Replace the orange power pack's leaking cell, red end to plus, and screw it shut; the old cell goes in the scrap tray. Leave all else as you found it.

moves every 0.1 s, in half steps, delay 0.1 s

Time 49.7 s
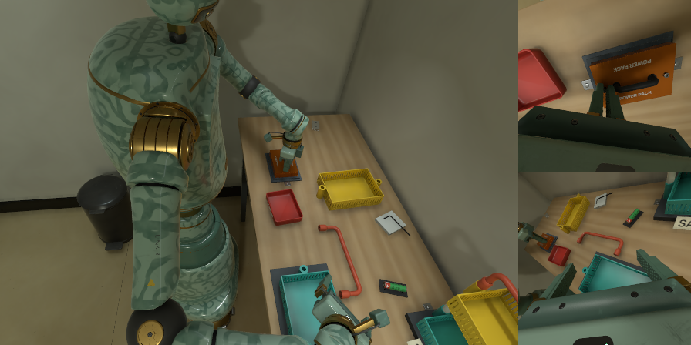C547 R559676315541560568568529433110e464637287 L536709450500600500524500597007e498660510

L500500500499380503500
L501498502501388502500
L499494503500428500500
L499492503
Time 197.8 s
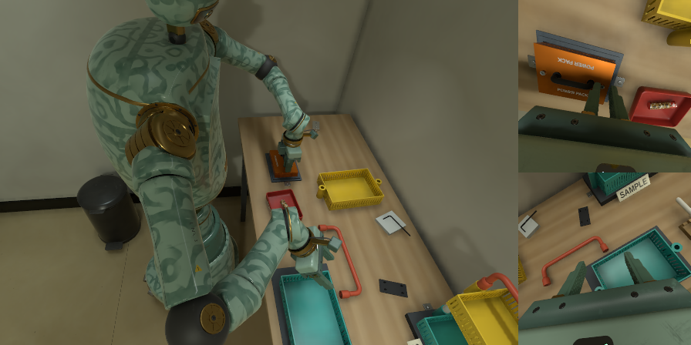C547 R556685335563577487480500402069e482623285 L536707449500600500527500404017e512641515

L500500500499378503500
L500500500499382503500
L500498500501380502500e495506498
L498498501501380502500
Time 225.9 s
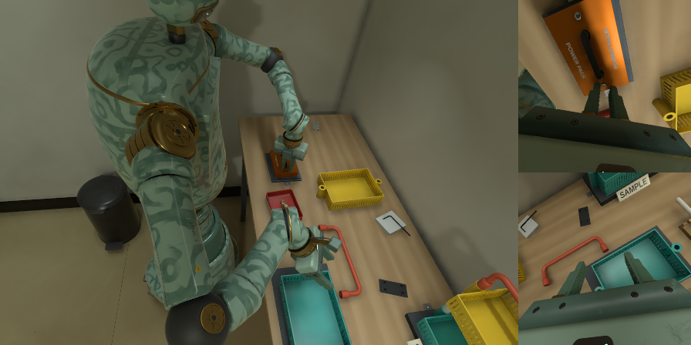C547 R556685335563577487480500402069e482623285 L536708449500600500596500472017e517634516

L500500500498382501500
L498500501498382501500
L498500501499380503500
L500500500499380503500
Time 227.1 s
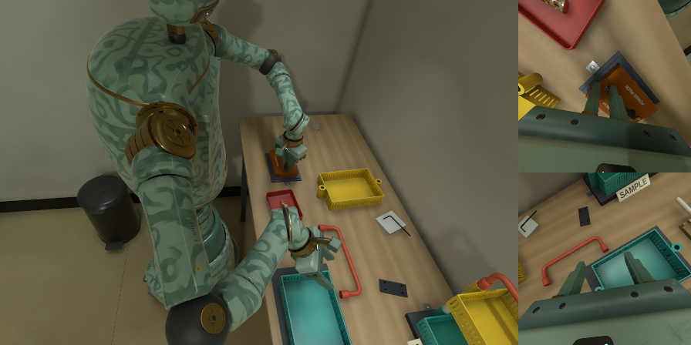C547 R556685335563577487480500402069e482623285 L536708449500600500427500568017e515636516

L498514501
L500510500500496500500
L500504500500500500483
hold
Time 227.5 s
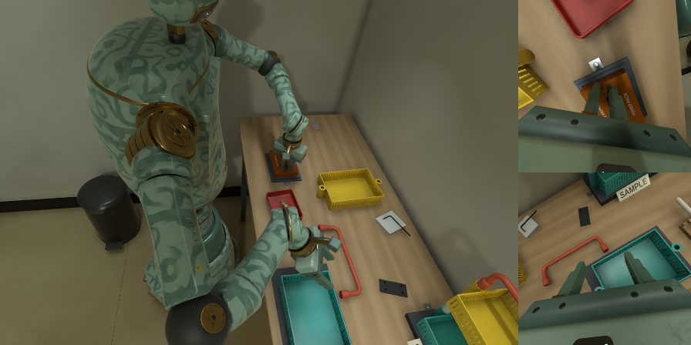C547 R556685335563577487480500402069e482623285 L536710450500600500414500551015e515637516

hold
hold
L498498501500510500500
L498498501500550500500
L500498500499594498500
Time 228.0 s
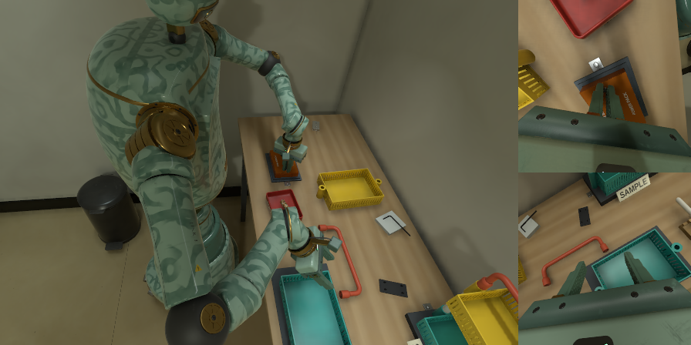C547 R556685335563577487480500402069e482623285 L536710450500600500415500553008e515637516

L500498500501614497500
L500498500501620497500
L500498500501622497500
L500500500501620497500
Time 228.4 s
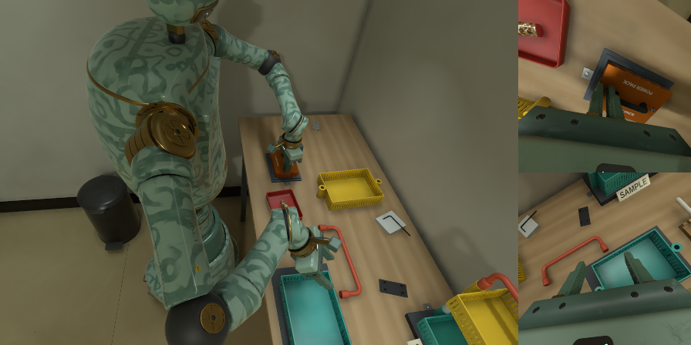C547 R556685335563577487480500402069e482623285 L536710450500600500478500598008e515637516

L500500500502620499500
L500500500502620499500
L502500499501622497500
L501502497499624498500
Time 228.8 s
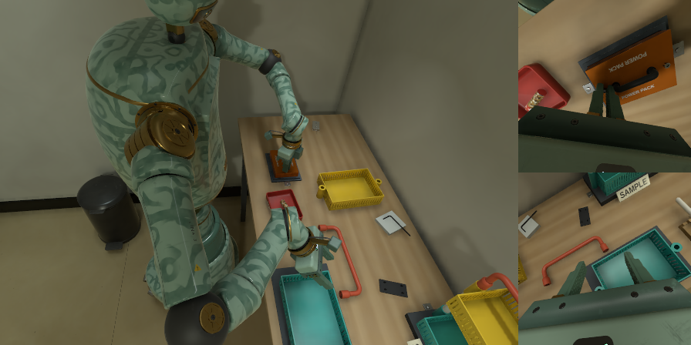C547 R555685335563577487480500402069e482623285 L535710450500600501561499579008e516636516

L501502497497622499500
L499502498499620498500
L497502499501618497500
L498502501501622497500
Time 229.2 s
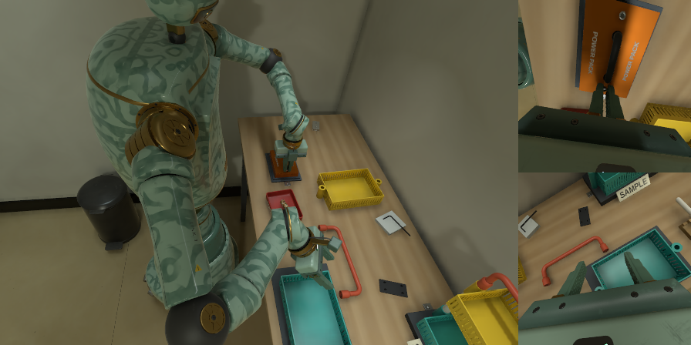C547 R555685335563577487480500402069e482623285 L536710449500600500600500501007e516635516

L498502501502622499500
L499502503502618499500
L499502503501620497500
L501502502501620497500
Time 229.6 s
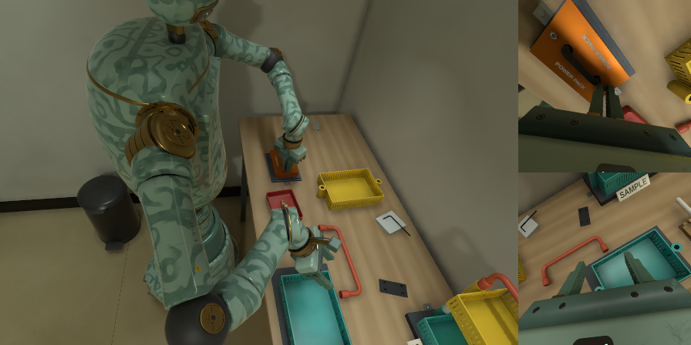C547 R555685335563577487480500402069e482623285 L536710449500600500562500422007e517634515

L501502502501620497500
L500502500499622498500
L500502500499620498500
L500502500501620497500
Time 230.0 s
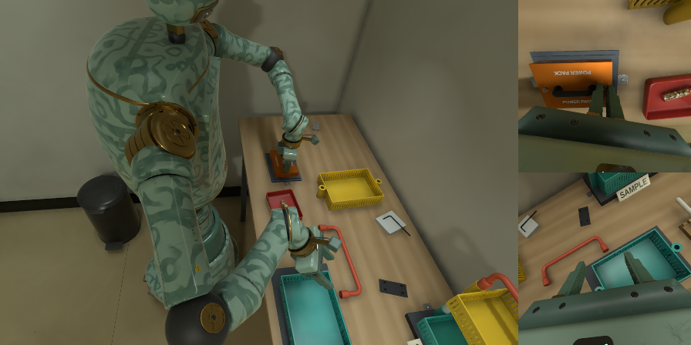C547 R556685335563577487480500402069e482623285 L536710450500600500478500402007e517633516

L502504499501620497500
L501504497499622498500
L499504498500620500500
L497504499500612500500
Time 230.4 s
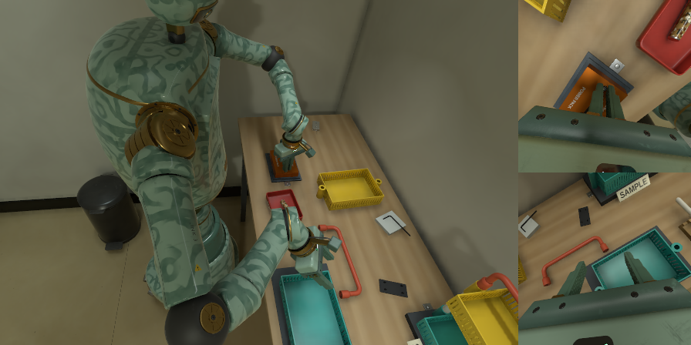C547 R556685335563577487480500402069e482623285 L536710450501600500410501456008e518632515

L497504499500570500500
L497504499500524500500
hold
hold
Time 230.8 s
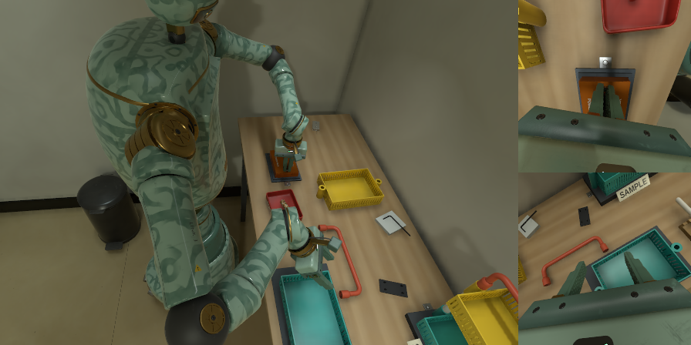C547 R555685335563577487480500402069e482623285 L536710450501600500400501508007e518632515

L497504499500500500510
L498504501500500500507
L498502501
hold
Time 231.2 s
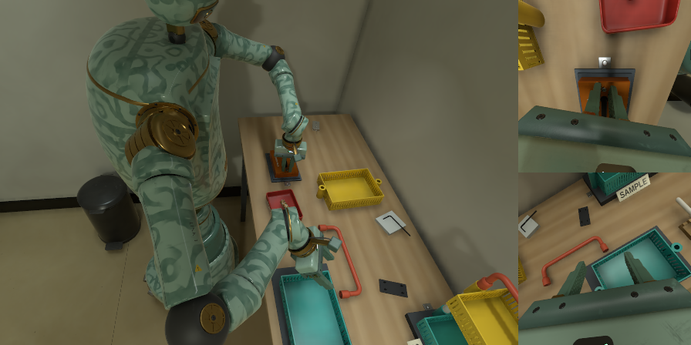C547 R556685335563577487480500402069e482623285 L536710450501600500400501509014e518632515

L500496500497496499500
L505478502492482493500
L514456507488464484511
L526438517480448476500
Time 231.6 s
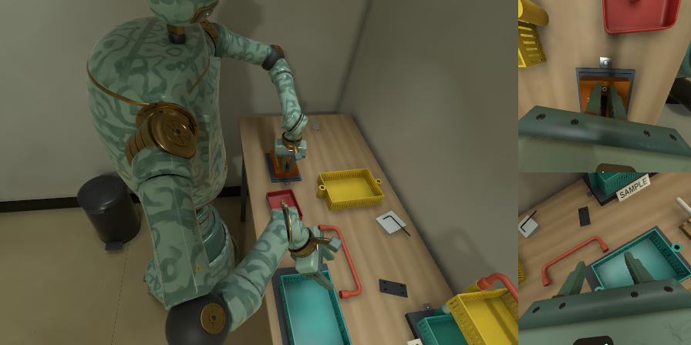C547 R556685335563577487480500402069e482623285 L536708450503600498400503503014e517631517

L540428528472436473537
L556442542464432475500
L569460551458432476532
L574470558454434478500
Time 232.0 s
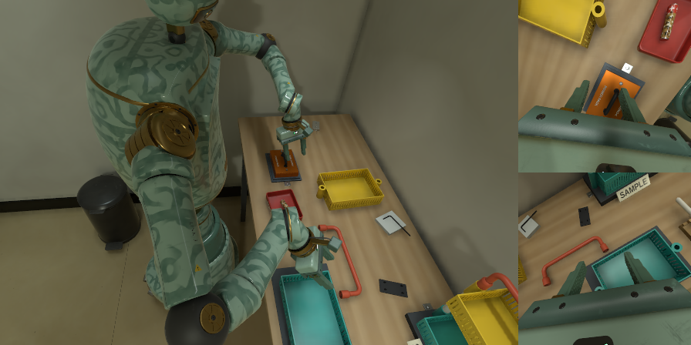C547 R556685335563577487480500402069e482623285 L545695455525596485411517458055e509627530

L571474557453438480517
L557478546457450485500
L543484535464462489500
L525492519480480494500
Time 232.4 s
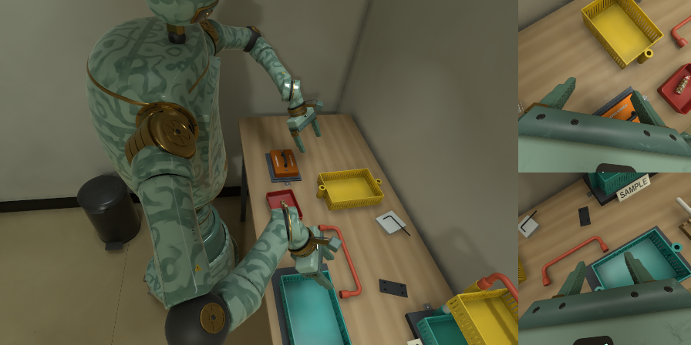C547 R556685335563577487480500402069e482623285 L559690466548583471441506420100e495626541

hold
L500498500499498498500
hold
hold
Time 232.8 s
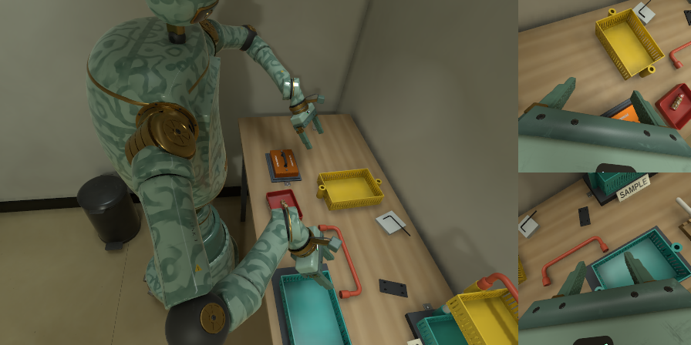C547 R556685335563577487480500402069e482623285 L562688469553579468449500414100e493626542

hold
hold
hold
hold
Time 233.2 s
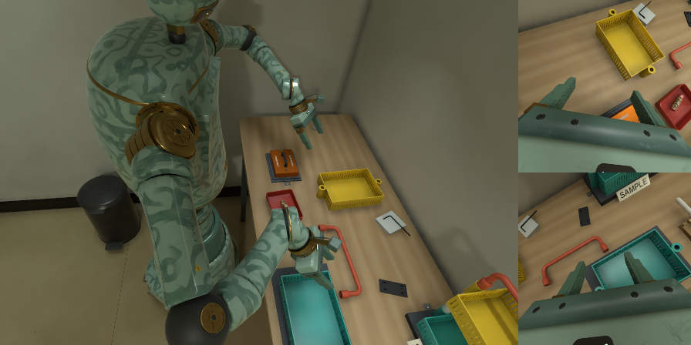C547 R556685335563577487480500402069e482623285 L562688469553579468449500414100e492626542

hold
hold
hold
hold
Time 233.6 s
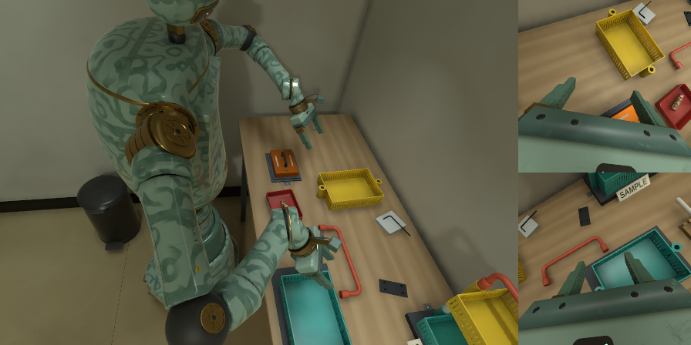C547 R556685335563577487480500402069e482623285 L562689469553579468449500414100e492626542

done
